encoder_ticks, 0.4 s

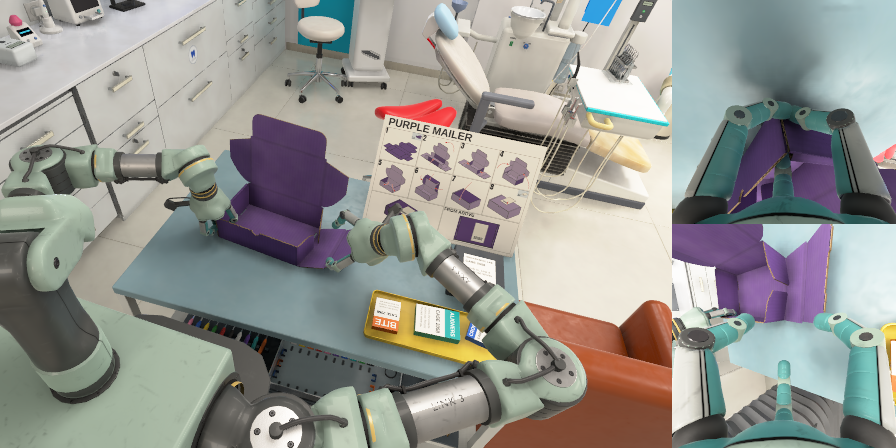R joints 92 62 -83 120 -106 62 -6, 509 -176 144, 41 56 -72, -50 -53 -69, 76, tips 0 -46 147, 40 23 147, -40 23 147. L joints 90 36 -91 100 -132 99 91, 554 161 30, 21 -2 -98, 56 82 10, 5, tips 0 11 142, 9 7 138, -8 -6 142. Torso joints 329. Base. Camera -113 -290 809, 71 15 -69, 29 -95 9
3089,2755,1101,3412,844,2750,1978,76,0,-46,147,40,23,147,-40,23,147,3067,2453,1009,3190,550,3171,3081,5,0,11,142,9,7,138,-8,-6,142,329,0,0,2048

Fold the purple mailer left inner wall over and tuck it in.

3089,2754,1101,3410,844,2750,1977,76,0,-46,147,40,23,147,-40,23,147,3062,2355,1007,3074,564,3153,3022,11,2,-8,129,-13,7,126,2,19,129,329,-18,5,2090
